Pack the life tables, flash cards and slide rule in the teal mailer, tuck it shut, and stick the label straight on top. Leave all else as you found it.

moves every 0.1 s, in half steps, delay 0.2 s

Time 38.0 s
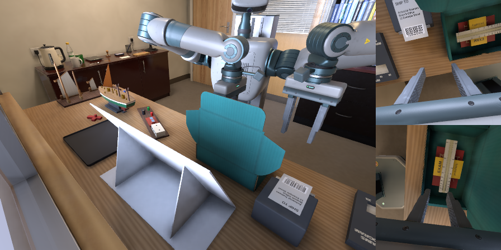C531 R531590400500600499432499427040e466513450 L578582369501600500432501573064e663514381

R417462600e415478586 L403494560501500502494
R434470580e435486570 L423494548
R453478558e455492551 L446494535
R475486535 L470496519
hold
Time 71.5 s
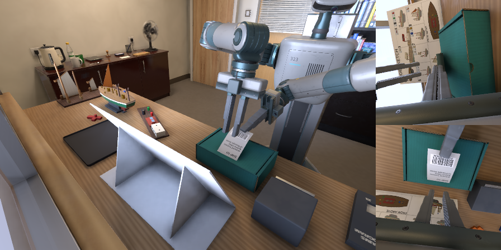C531 R530582371488599487574500433022e526522464 L545590388424534444523594525000e635526363

R504556507 L511534509
R502552506 L507532508
R502536506 L506524507
hold
R502504501
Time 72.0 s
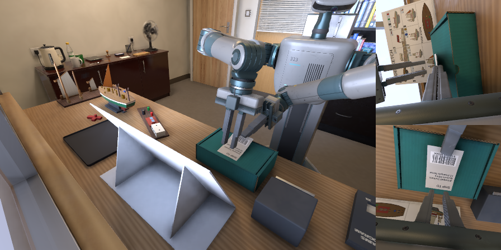C531 R530594372488599488574500432022e523528465 L547598390424534444523594525000e632531363

hold
R502498501
hold
hold
hold
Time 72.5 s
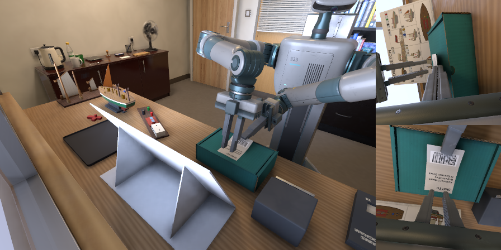C531 R530596373488599488574500432022e522529465 L547599390424534444523594525000e631533363

L502498501
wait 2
R499512498
R497526497
R497534497
R498528499 L502498501
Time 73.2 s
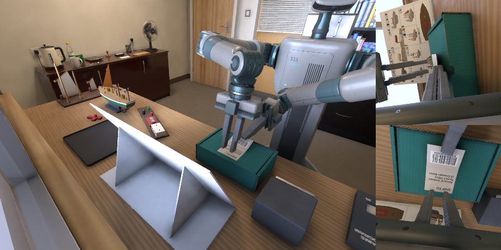C531 R530597373488599488574500432022e522529465 L547599390424534444523594525000e631533363

R498520501
R501512502 L502496501500500500514
L502492501
L502490501
L502490501
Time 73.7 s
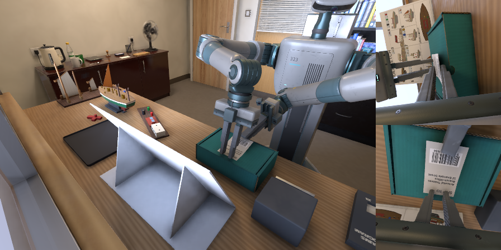C531 R530602372488599487574500432022e522533464 L547599390424534445523594525014e631533363

L503492503
L510494512
L520496523
L534498538e484506511
Re503500497 L543502546e477510515
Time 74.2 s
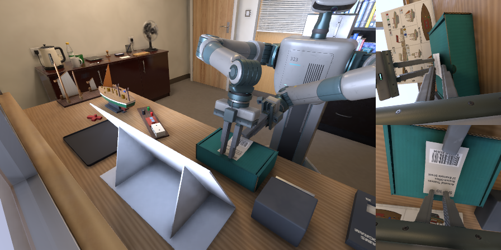C531 R530602372488599487574500432022e522533464 L548598391424534445523594525014e632532363

L541516546501500498500e474518516
L532534538505498494500
L518554526508498491500
L506566513510498491500
L495554497
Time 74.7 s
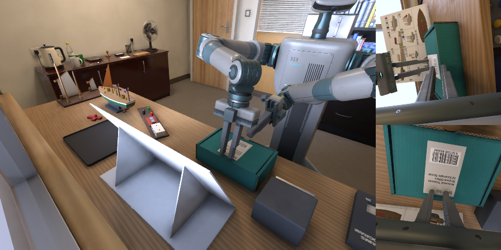C531 R530602372488599487574500432022e522532464 L555601400425536445525593527014e627535366

L488532487505500496500
L488512487
hold
hold
hold
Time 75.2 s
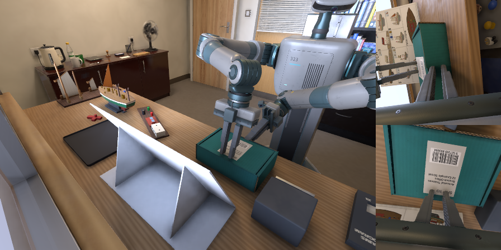C531 R530602372488599487574500432022e522532464 L554610399426541446528591531014e627541365

R501504502
hold
R500506500
R501506502
R503506503
R507506508
R515506516
R522506525
R528506531
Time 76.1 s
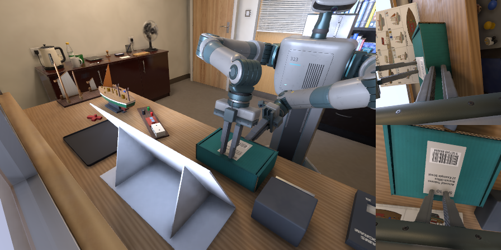C531 R530602372488598487574500432022e522532465 L554610399426541446528591531014e627541365

R531506534
R533508534
R533508534
R533508534
R531508534
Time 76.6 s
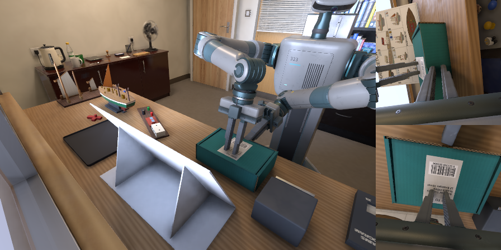C531 R534603378488598487574500432022e520531468 L554610399426541446528591531014e627541365

R533508534
R534508536
R534508536
R532508536
R531506534
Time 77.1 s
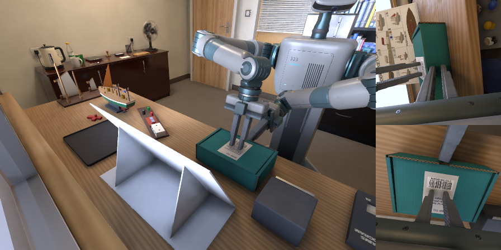C531 R540603384488598486574500432022e518530471 L554610399426541446528591531014e627541365

R531506534
R531506534
R525506526
hold
R509506508
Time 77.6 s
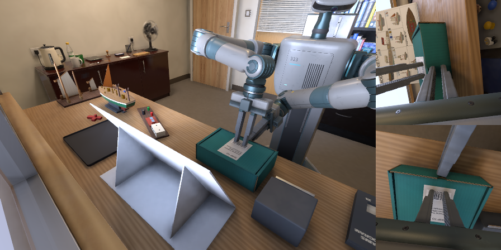C531 R546603390488598486574500432022e516529474 L554610399427541446528591531014e627541365

hold
hold
hold
R503494503 L509486508e497484505
R503482503 L520472513501500498516e503474503
R498456507 L537454504506500492500e530452487
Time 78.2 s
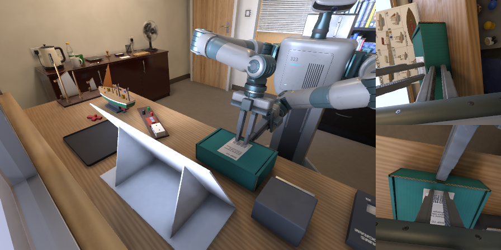C531 R547603391488598487574500432022e516528475 L554610399427541446528591531014e627541365

R489434514500500500533 L551444489514500485521e566436468
R470422534 L562434471521500481500e606416449
R447422553500500500540 L570432460525500478519
R428426572500500500534 L573430457526500475500
R416428582500500500540 L573428457528500475516
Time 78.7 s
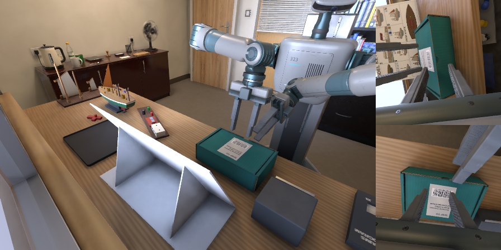C531 R544593394488599488574500432063e515524478 L563600397431552450536585539063e635530361

R415432584500500500530 L571428458527500477500
R418436581500500500525e474478593 L566434462525500478506
R434448566e482484572 L553446469520500484500
R454462547 L538462480515500487500
R475480526 L522478489
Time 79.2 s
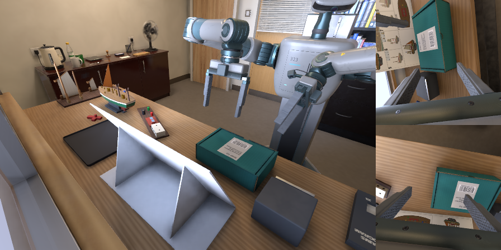C531 R527579410489598487574499433128e508519498 L577586387441571461549569553090e667513353

R489490512
hold
hold
hold
hold
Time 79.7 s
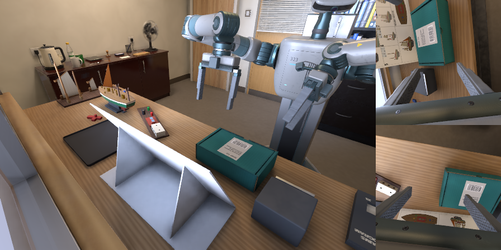C531 R522575415489599487574500433128e506517505 L581582385444575465552564556090e677510352

hold
hold
hold
hold
hold
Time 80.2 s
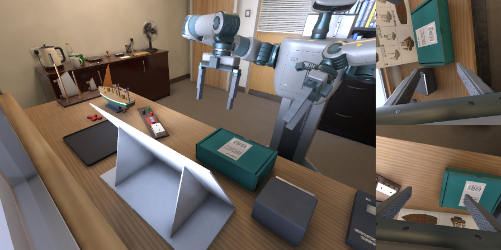C531 R522575415489599487574500432128e506517505 L581582385444575465552564556090e677510352

hold
hold
hold
hold
hold
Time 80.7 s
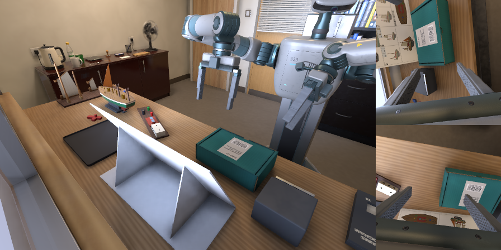C531 R522575415489599487574500432128e506517505 L581582385444575465552564556090e677510352

done
